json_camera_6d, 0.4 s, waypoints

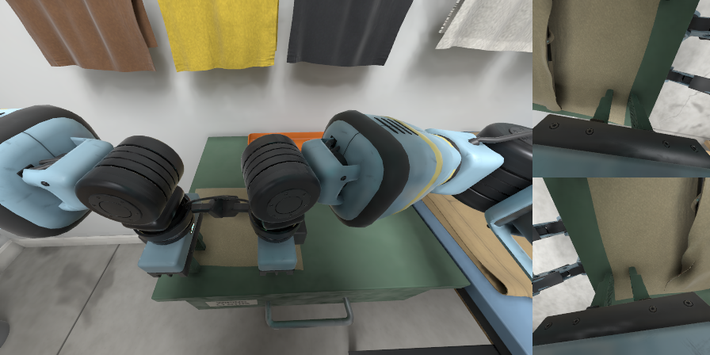R 12 146 335, 0 70 71, -3 -71 70, 28. L -131 148 334, 1 70 72, 2 72 -70, 29. Base. Head 0 45. Camera 1153, 0 -71 -71
{"right": {"position": [0.012, 0.146, 0.335], "rotation": [-0.999, 0.025, -0.020, -0.032, -0.712, 0.702], "gripper": 0.028}, "left": {"position": [-0.131, 0.148, 0.334], "rotation": [1.000, -0.018, 0.009, 0.019, 0.717, -0.697], "gripper": 0.029}, "base": [0.000, 0.000, 0.000], "head": [-0.002, 0.786]}

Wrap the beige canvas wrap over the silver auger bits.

{"right": {"position": [0.012, 0.148, 0.339], "rotation": [-1.000, 0.025, -0.019, -0.031, -0.705, 0.708], "gripper": 0.019}, "left": {"position": [-0.131, 0.148, 0.337], "rotation": [1.000, -0.012, 0.014, 0.018, 0.711, -0.703], "gripper": 0.020}, "base": [0.000, 0.000, 0.000], "head": [-0.003, 0.783]}
